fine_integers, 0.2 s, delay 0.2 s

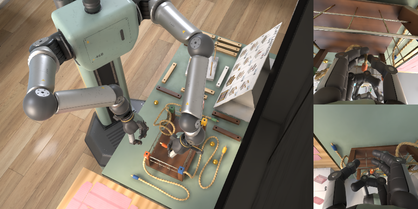R 441 -66 127, 28 16 -94, -50 87 0, 27, tips 0 -23 145, 23 24 147, 0 21 147, -23 -21 97. L 548 18 91, -36 -22 -91, 52 -86 1, 3, tips 0 12 146, 23 -1 142, 0 -9 146, -23 22 98. Base. Camera 1058 -305 1442, -46 25 -85, 55 83 -6
44127,-6643,12744,-7311,27205,1226,2708,0,-2342,14490,2303,2449,14671,0,2136,14692,-2303,-2145,9723,54834,1791,9143,28457,7903,-6222,287,0,1181,14550,2303,-149,14165,0,-876,14614,-2303,2155,9753,0,0,0

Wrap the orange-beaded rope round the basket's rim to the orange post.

44889,-8074,10301,-7307,27179,1208,2677,0,-2346,14516,2303,2458,14671,0,2218,14731,-2303,-2149,9765,54459,1499,7268,28463,7912,-5972,0,0,920,14480,2303,-118,14148,0,-411,14464,-2303,2164,9834,3,6,0
